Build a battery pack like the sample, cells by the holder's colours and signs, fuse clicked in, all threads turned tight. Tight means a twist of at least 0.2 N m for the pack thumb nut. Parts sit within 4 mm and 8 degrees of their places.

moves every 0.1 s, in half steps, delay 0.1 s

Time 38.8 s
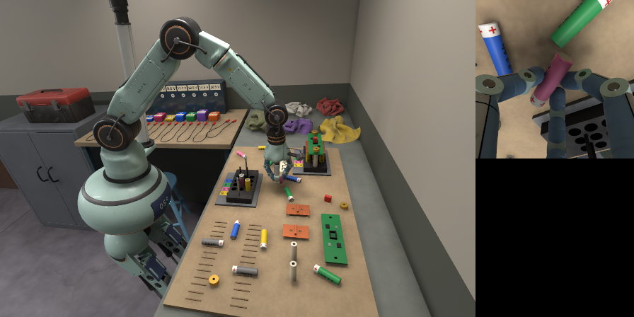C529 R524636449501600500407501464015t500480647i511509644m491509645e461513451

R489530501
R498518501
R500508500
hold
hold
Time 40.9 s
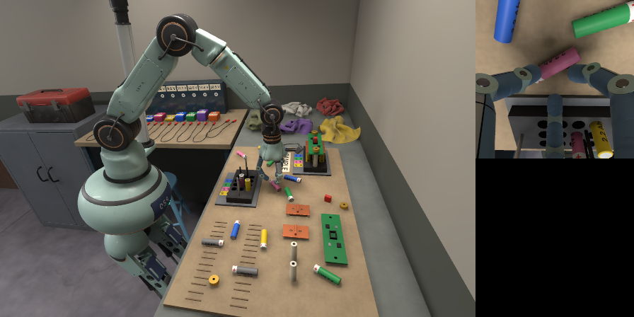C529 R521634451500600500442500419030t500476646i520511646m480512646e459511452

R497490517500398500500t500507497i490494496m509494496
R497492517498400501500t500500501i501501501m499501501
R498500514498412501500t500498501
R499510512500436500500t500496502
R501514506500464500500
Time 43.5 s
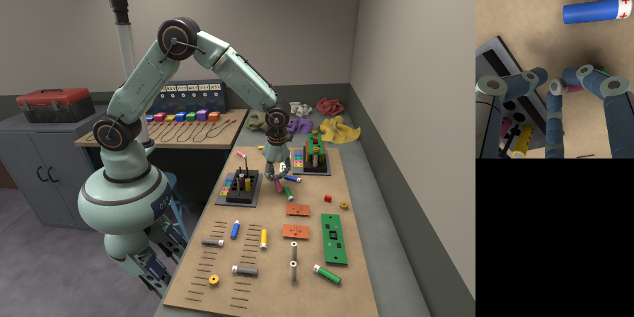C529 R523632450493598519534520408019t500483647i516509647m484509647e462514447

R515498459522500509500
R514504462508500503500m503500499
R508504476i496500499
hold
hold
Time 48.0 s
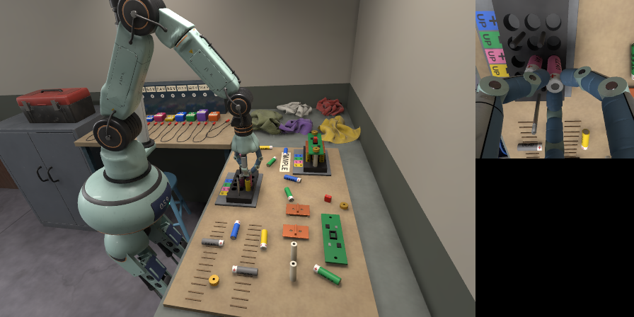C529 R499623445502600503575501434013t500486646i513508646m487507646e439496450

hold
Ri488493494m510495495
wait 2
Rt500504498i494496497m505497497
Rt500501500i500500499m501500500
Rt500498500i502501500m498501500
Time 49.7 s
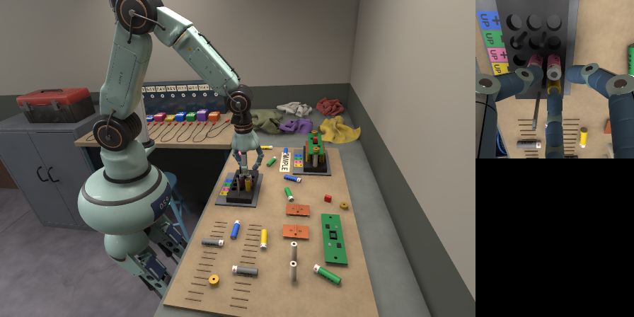C529 R500618449502600503577501437029t500477647i519511646m480511646e435494452

R522466616498480501500
R527486630500478500500
R527502636500476500500
R527512636501476502500
R527522636501478502500
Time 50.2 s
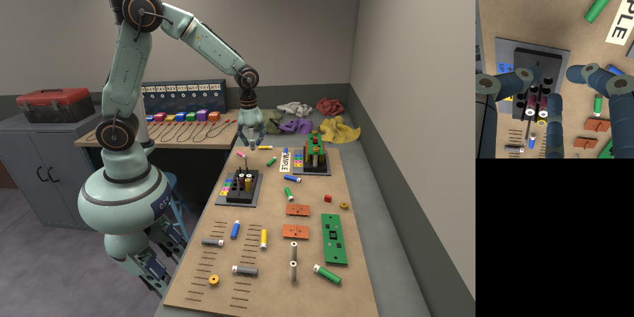C529 R506612478501600501587500452029t500477647i519511646m480511646e438495461

R526532632500478500500
R526540632500476500500
R526552623500478500500
R523564609502478499500
R517568583502482499500
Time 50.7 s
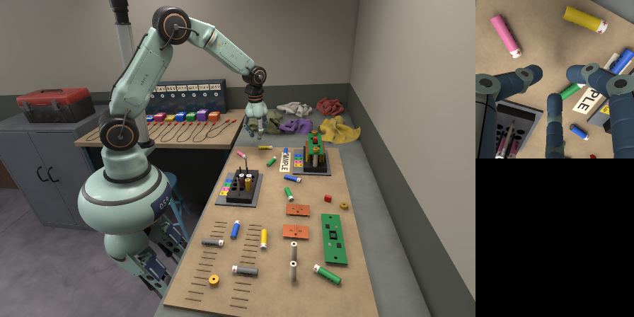C529 R513621514500600499596500471029t500477647i520511646m480511646e451507479

R510564547502488499500
R504548518502494499500
R501530502
R501514497
R499506498
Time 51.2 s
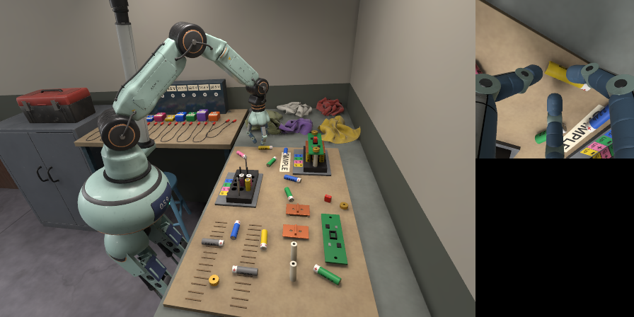C529 R515635526500600500598500481029t500477647i520511646m480511646e458518488

R500502500
hold
hold
R491524500500492500500
R483544502500486500500t500506500i496498501m503498501
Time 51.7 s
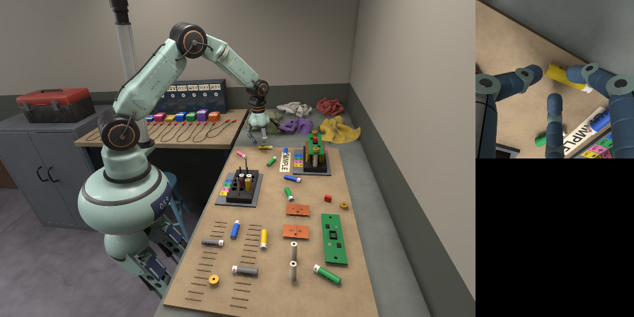C529 R515636526500600500598500481029t500477647i520511646m480511646e458518488

R487536502
R496516502i496498500m504498500
Rt500503499i497498499
Rt500501500m503499500
Rm503498500
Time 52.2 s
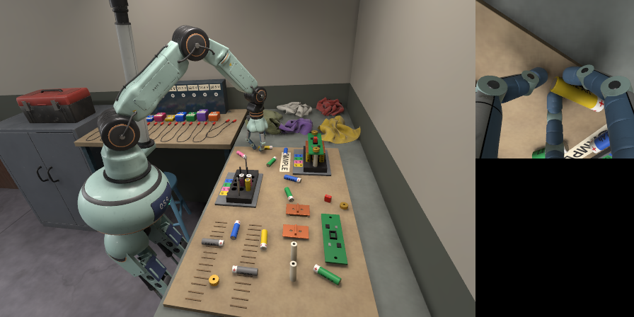C529 R513642526500600500599500487020t500483646i516509647m483510647e460520490

R500498500m504498500
R506482499m504498499
R513466498
R519460497500498504500m503499499
R527466496502498513500i498500500m503499499
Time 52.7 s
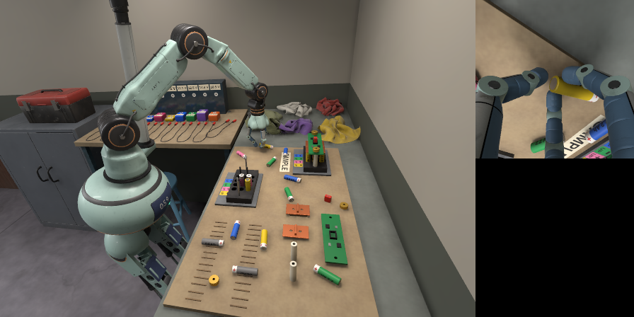C529 R514637526500600500599500487019t500483647i516508647m484508647e459519489

R536474496504500530500
R543482497504500545500m503500499
R543490497505500547500i497500499
R542494495506500539500i496500499
R541500493503500523500m503501499
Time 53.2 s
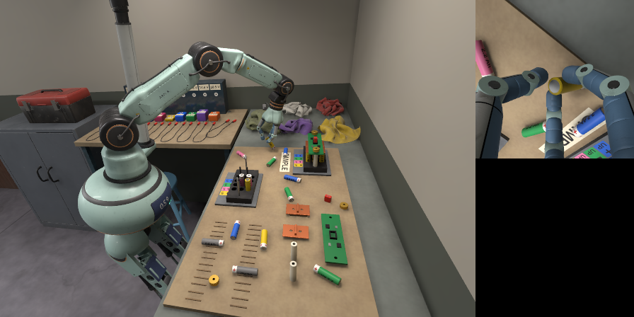C529 R524631525468595504594532488018t500483647i516508647m485507647e470534488

R541504493502500508500i496501499
R526506498
R509504500
Rm503501499
hold
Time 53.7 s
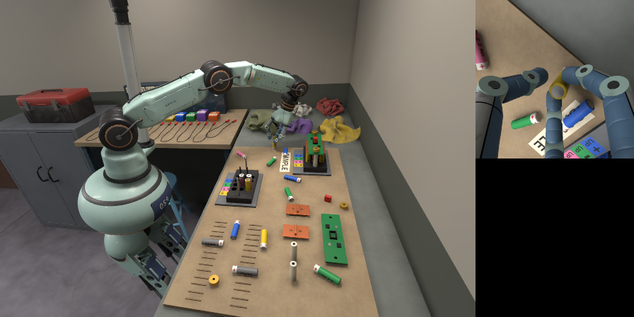C529 R530631524462592505591539488018t500483647i516508647m485508647e477550488

Rt500499500m503502499
Rt500493500i502505499m497506499
R500500500i503506498m495506499
R501496502498500487500i504506498m495506499
R499492503494500465500t500501500i502501500m498501500
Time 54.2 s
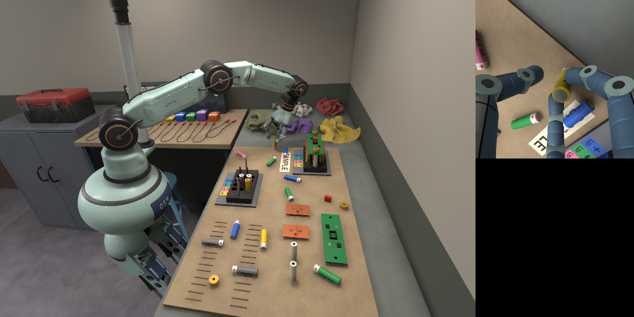C529 R531631524465593505593536488029t500477647i518513645m481513645e476547488

R496488502493500450500t500502500i501498501m500498501
R496490500494500447500i503498501m498499501
R496494502495500462500t500506500i493494501m507494501
R498498501498500483500
Rt500506500i496498500m504497500
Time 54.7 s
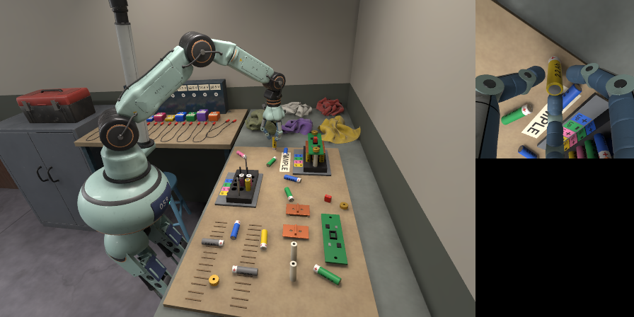C529 R531630524499600500599501487023t500481647i518510647m482511647e465525487

Rt500502499i499499499m501499499
Rt500505498i495497497m505497497
Rt500506497i493496496m508495496
Rt500504499i494497498m506496498
Rt500505498i494497498m506496497
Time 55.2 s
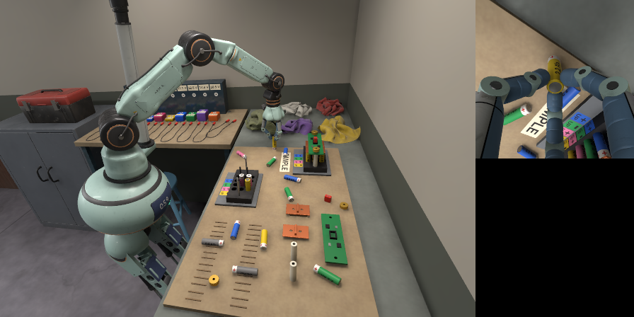C529 R531630524500600500599500487014t500486646i513508646m486508646e464524487

R499492498i493496497m508496496
R497480495500498500500t500506497i492496496m509495496
R484462472500494500500
R467446443500490500500t500507497i492495496
R454438416500488500500i491495495m509495495
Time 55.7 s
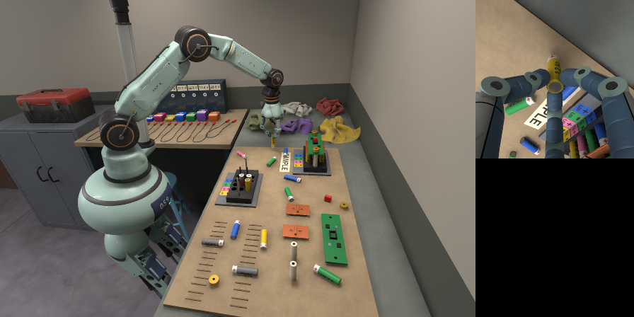C529 R529624520500600500600500490013t500486646i513507646m486508646e462520485

R444436401498484501500t500507496m510494494
R439438392498482501500t500508496i489494494m511493494
R438442388498484501500t500509496
R437448386498484501500
R436452384498482501500
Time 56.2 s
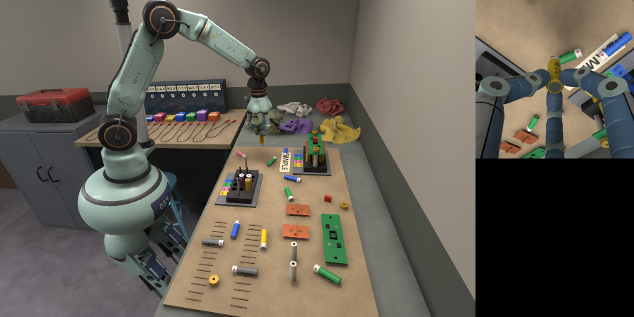C529 R513608492501600500600499505013t500486646i513507646m487507646e445500468

R435458383498482501500
R434464381499484503500
R433478379499484503500
R433492379496484502500
R440520389496484502500
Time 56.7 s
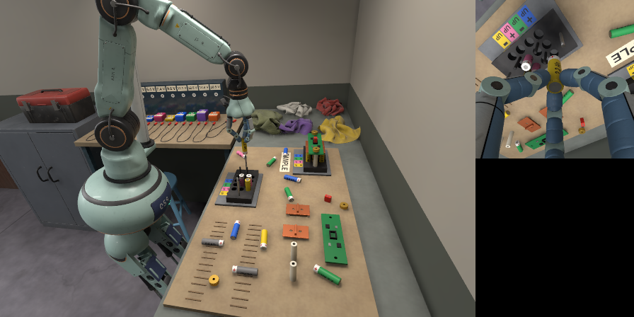C529 R495599460501600501598499521013t500486646i513507646m487507646e424489455

R447552403498484501500
R465566435498486501500
R484562468
R495548489498496501500
R499530498
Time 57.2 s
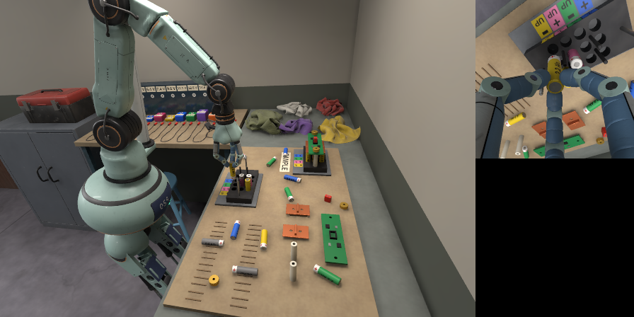C529 R485612442500600501595500531013t500486646i513507646m487507646e422488451

R500512500
R500504500
hold
hold
R500502500
R499514498501500502500
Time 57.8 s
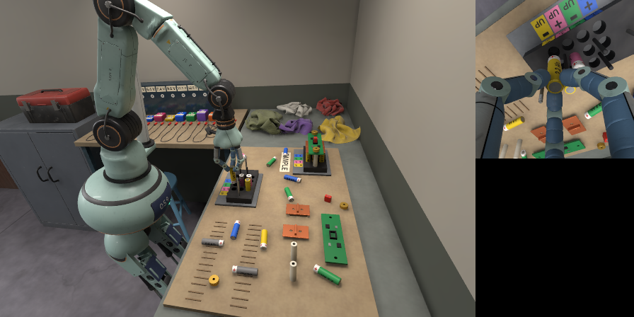C529 R485615442500600500595500532013t500486646i513507646m487507646e425489451

R499526498504500503500
R500530500
R500526500502500499500
R500520500
R499514498
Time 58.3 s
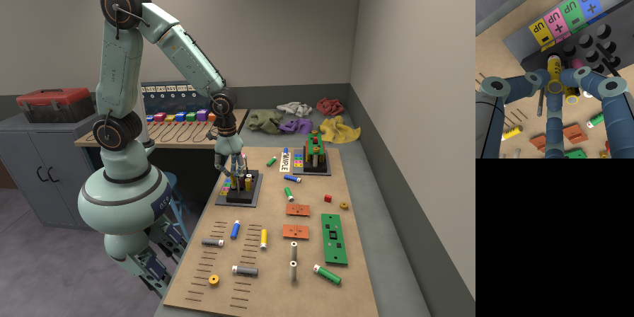C529 R485621442499600502595500532013t500486646i513507646m487507646e430491449

R500512500
R500512500
R500508500
hold
hold
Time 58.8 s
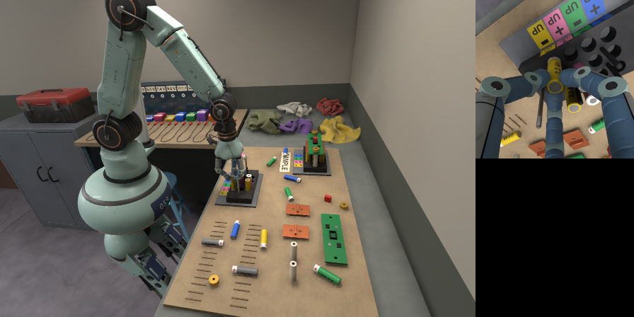C529 R485624442499600502595500532013t500486646i513507646m487507646e433493449

R500508500i489493494m512494494
R500518500t500509495m513493493
R500516500i488493493
R500510500t500507496i491495495m510495495
Rt500502499i497498498m503498498
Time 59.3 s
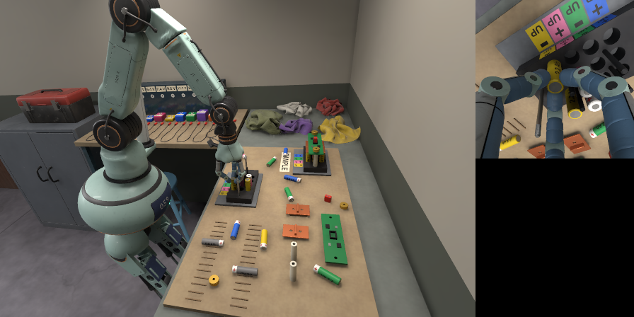C529 R485627442499600502595500532013t500486646i513507646m487508646e435494449

Rt500499500i501501500m499501500
Rt500497500i503502500m497502500
Rt500495500i504503500m496502500
Rt500493500i505503500m495503500
Rt500495501i503502501m497502501
hold
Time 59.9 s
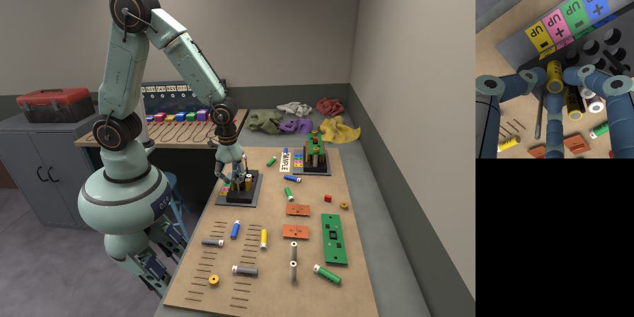C529 R485628442499600502595500532023t500481646i517510646m483510646e435494449

R500498500
R500488500
R500472500t500495500i505503500m496502500
R501446497501504502500
R504422491499508503500
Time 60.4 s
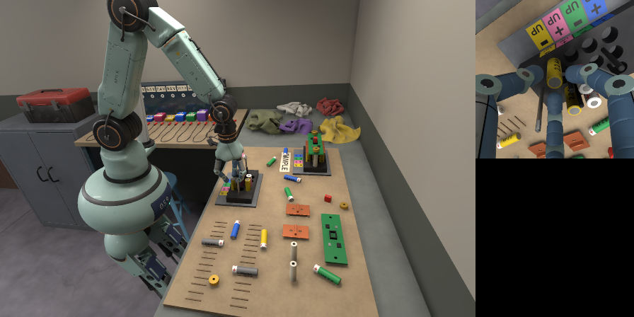C529 R485625442499600502595500532029t500477647i519511647m480512647e433493449

R513404471497512504500
R525404447497518504500
R540442415498520505500
R551490392498520505500
R555532386496520506500
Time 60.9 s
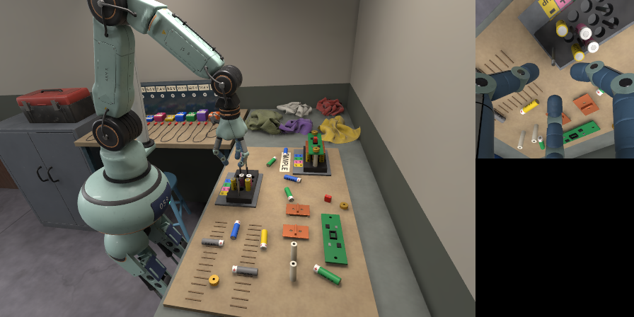C529 R492603427496600501598503517037t500473647i524513647m477513647e428491446

R552556389496520506500
R547574396498520505500
R544582400497520504500
R541586408497520504500
R536584420497518504500
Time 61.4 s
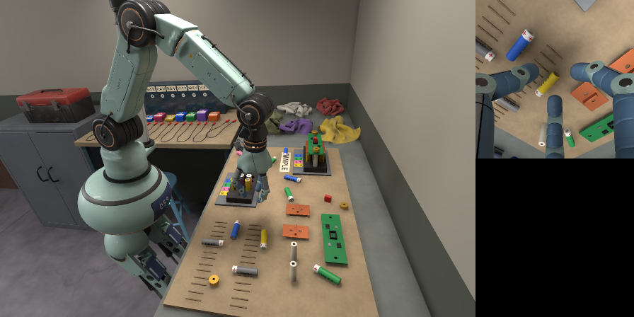C529 R504618401491600501600509500037t500473647i524513647m477513647e446504433

R525570443497512504500
R515554468498506501500
R507536487497504499500
R501520497
R500508500
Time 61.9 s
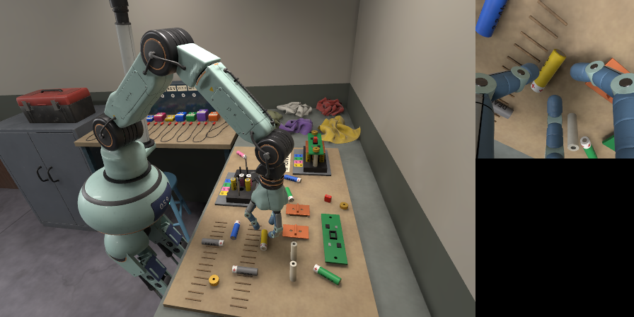C529 R510634388489599501599512490037t500473647i524513647m477513647e458518423

hold
hold
hold
R496524502500504500500
R496544504500508500500
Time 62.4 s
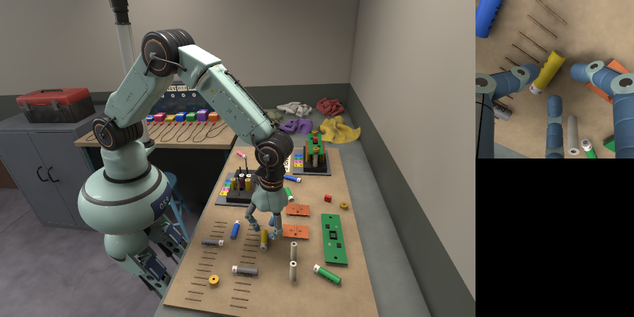C529 R510635388489599501599511489037t500473647i524513647m477513647e458518423

R497538504
R498518501t500506500i496498500m505497500
hold
Rt500506500i496498500m505497500
R500502500t500506500i495497500m506497500
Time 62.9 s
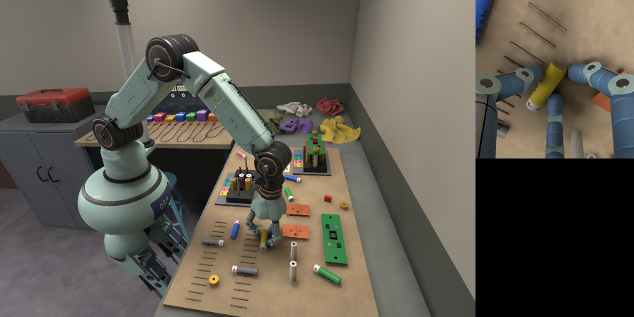C529 R509642389489599501598511486030t500478647i521512647m480512647e460521422

Rt500506500m506496499
Rt500502500i499499500m502499499
Rt500504498i496497498m506496497
Rt500508496i492494495m509494495
Rt500510495i490493494m511492494
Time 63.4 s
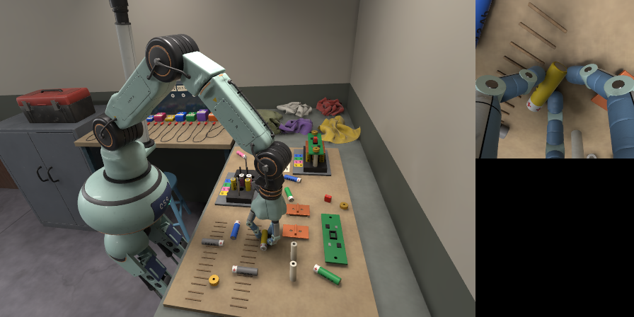C529 R509642389489599501598511486023t500480647i517511646m484510646e460521421

Rt500510495m508493495
R500498500m507494496
R501486502t500509496
R502474508
R510472542
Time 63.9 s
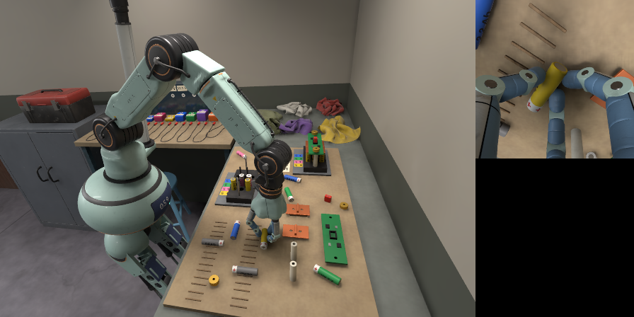C529 R509640389489599501598511486018t500481647i513510644m488510645e460521422

R517478579500502500500
R523490605
R523502609
R516516581
R511524548
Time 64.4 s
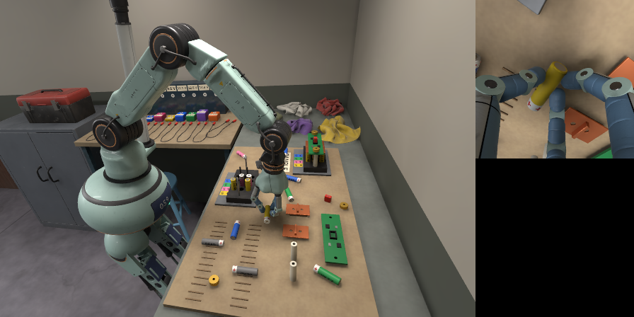C529 R514637412489599501598511486016t500481647i512509643m490510644e460516433

R506524521
R503518505
R500508500502500499500
hold
hold
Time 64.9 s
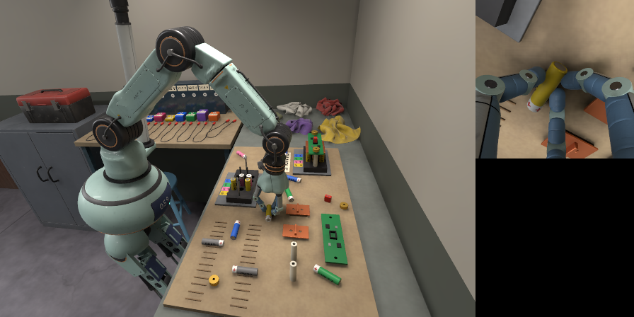C529 R515642416489599501598511486016t500481647i512509643m490510644e463518435

Rt500508497i498496499m502495498
Rt500501498i504499501m496499500
Rt500494499i510503502m489503502
Rt500492500i512504503m486504503
Rt500492501i512505503m487505503
Ri506503501m493503501
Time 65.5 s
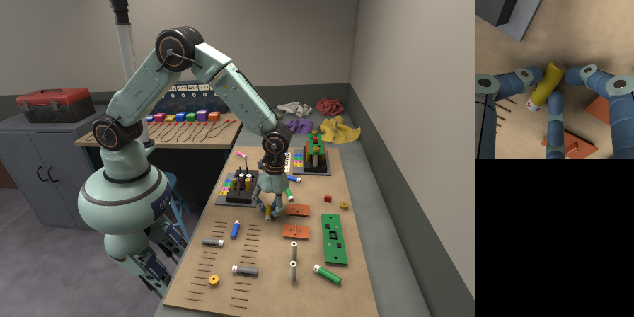C529 R515642416489599502598511486029t500476646i519511645m482511645e463518435

Rt500499500i502501500m498501500
hold
R500494500
R500484500
R500476500499516498500t500505500i496498500m504498500
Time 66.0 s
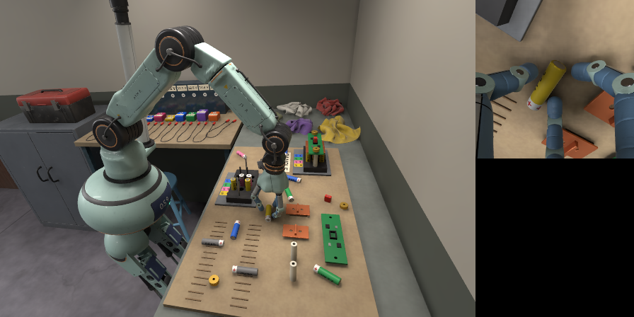C529 R515641416489599502598511486040t500472647i525514646m475514646e463518435

R500472500499544498500
R498474501500572496500i496498500m504498500
R496480502497590495500t500503499i496498499m504498499
R496488504496598496500t500501500i499500500m500499500
R496488506496602496500i499500500m500499500
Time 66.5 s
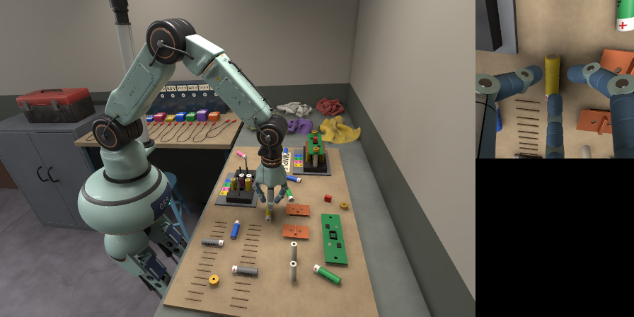C529 R515635416495600504575507434029t500478646i520512646m480512646e458513435

R497490508496600496500i500500501
R496490511494600496500t500499500
R496498509495588498500
R496508506496564500500
R498514505498536501500
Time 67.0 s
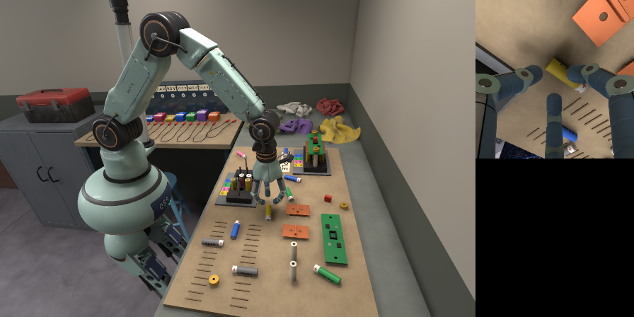C529 R514633419500600501497501400030t500477646i520512647m480511646e455509438

R501514502500516500500
R500510500
hold
hold
hold
R501524506500498500500
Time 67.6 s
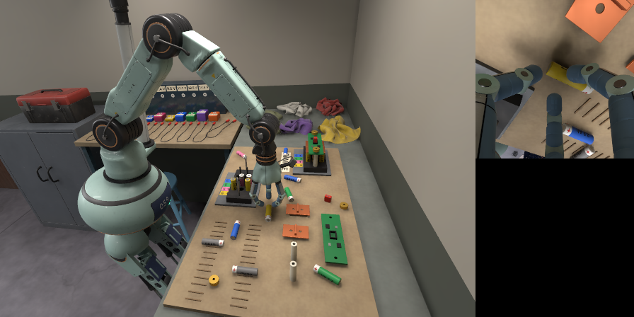C529 R514635419500600500486500401030t500477646i520512647m480511646e456510438

R502546513500496500500t500505500i495497499m504498500
R503538510
R502514504t500505500i496497500m504498500
R500502500t500501499i498499499m502499499
Rt500501499i498498499m503499499
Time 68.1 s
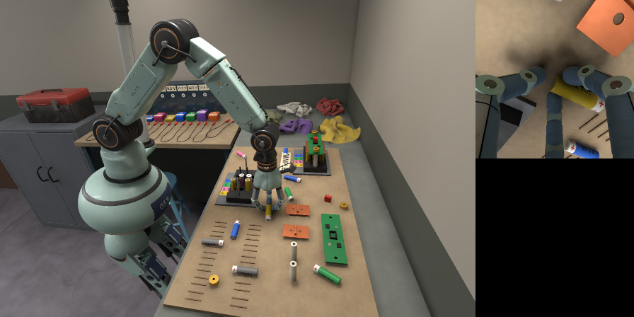C529 R514642421500600500487500401021t500481646i516509646m483509646e459513438

Rt500502500i497498499m503499499
R499498498t500502500
R499482494i497499499
R498464487
R499460480504500500500
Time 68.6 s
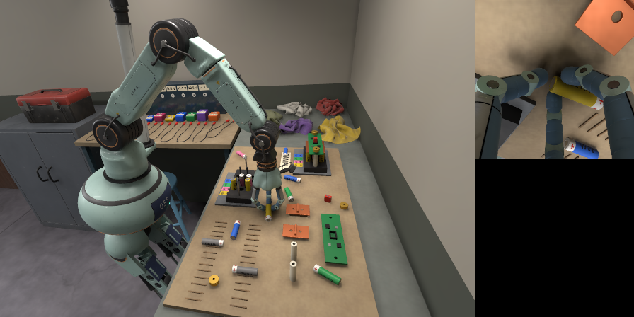C529 R514641420500600500487500401018t500484646i515508646m484509646e459513437

R496466473513500498500
R496476464530500496500
R496482460543500497500
R497488457547500495500
R497492457539500494500
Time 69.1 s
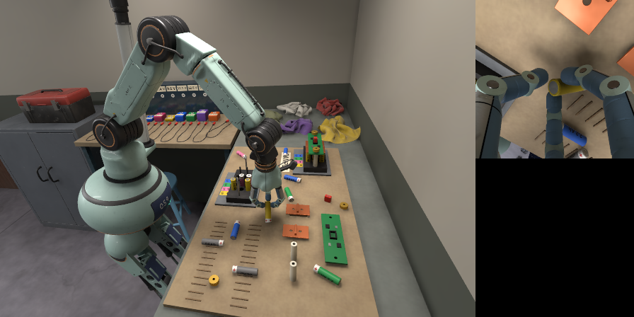C529 R513632413502598520487520403018t500484646i515507646m483509646e455512429

R494498456524500495500
R493504459
R496504475
hold
hold
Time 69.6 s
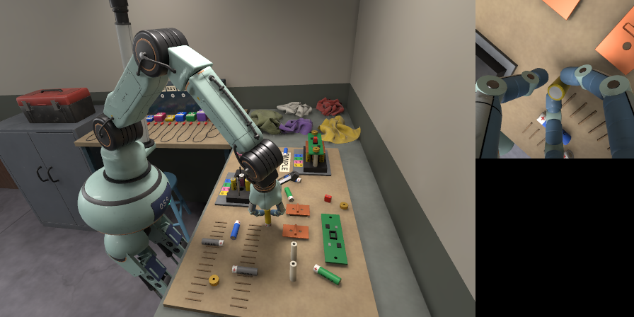C529 R512631403505592539488539409018t500484646i515507646m484508646e455517418

hold
R500498500
R500496500496500502500t500498500i500502500m501501500
R499494498478500504500t500495500i503503500m498502500
R499492498458500505500t500495501i503503501
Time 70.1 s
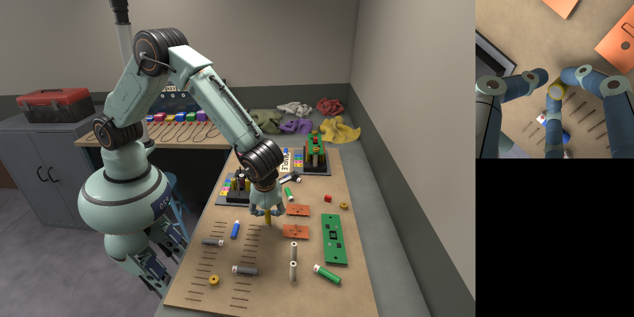C529 R512631403505593538488538408018t500483646i515507646m483509646e455517419

R498490501449500505500i503502501
R501492502452500506500t500504501i497498501m504498501
R503496501469500504500t500505500i496498500m504498500
R502500499t500506500i495497500m504498500
Rt500502499i497499499m502499499
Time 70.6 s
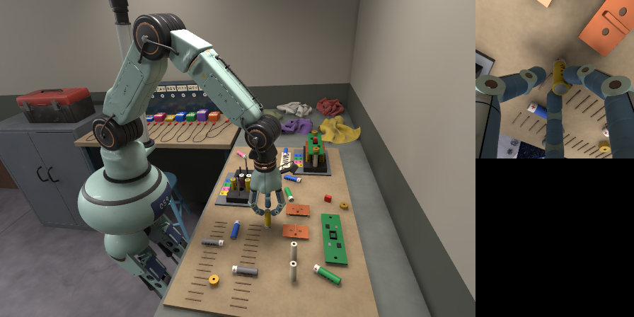C529 R512630402500600500487500401019t500483647i516509647m484509647e453509431

Rt500503498i493497496m507497497
Rt500506496i489495493m511495494
Rt500507496i488494493m513494493
hold
Rt500503499
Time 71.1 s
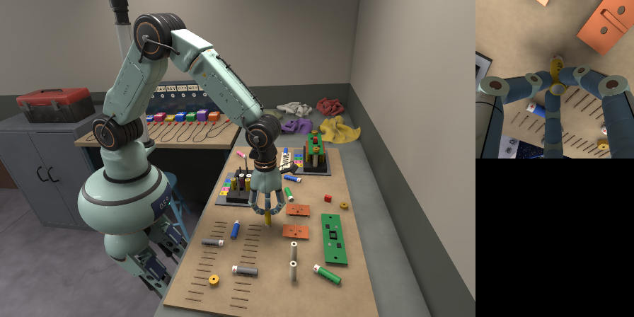C529 R512630402500600500487500401012t500489644i514505645m485506646e453509431

Ri488497495
hold
hold
R500498500
R500488500500496500500
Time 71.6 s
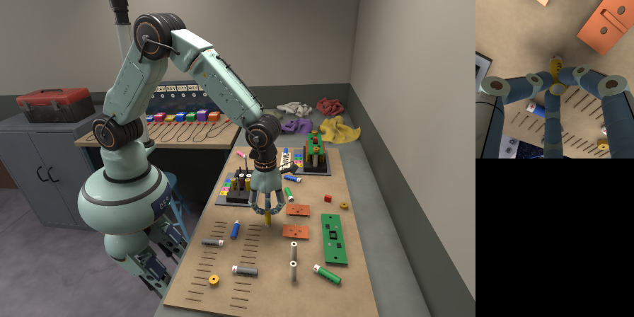C529 R512630402500600500487500401012t500489644i514505645m485506646e453509431

R498472505500486500500
R490450521500460500500
R480434537500430500500
R471426554500412500500i489497495
R463424570498402501500
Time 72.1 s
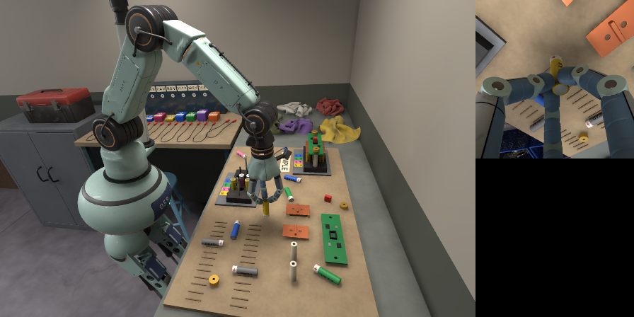C529 R509618407500600500526500403009t500491643i514504645m485505645e443500437

R460432578498400501500
R457442584501400502500
R453458590501398502500
R453478590501398502500
R459516579501402502500i489499495
